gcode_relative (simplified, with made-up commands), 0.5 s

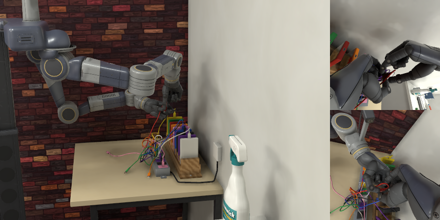R 556 -72 256, -24 -3 -97, 63 76 -17, 11, tips 16 28 124, 15 63 125, 6 44 74, -10 40 66, -22 39 59. L 548 -87 239, -20 -98 0, -93 19 31, 1, tips 17 -34 106, 18 -56 108, 6 -45 62, -10 -42 56, -22 -41 51. Base. Camera -204 -1754 739, 40 88 -26, 91 -41 -1

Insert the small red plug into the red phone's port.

T1 G91 G1 X0.9 Y-3.9 Z3.9 A4.6 B-1.4 C13.8 S8.1
T1 M100 (thumb) -1.9 1.6 0.0
T2 G91 G1 X0.0 Y0.0 Z0.0 A0.0 B0.0 C0.0 S0.0
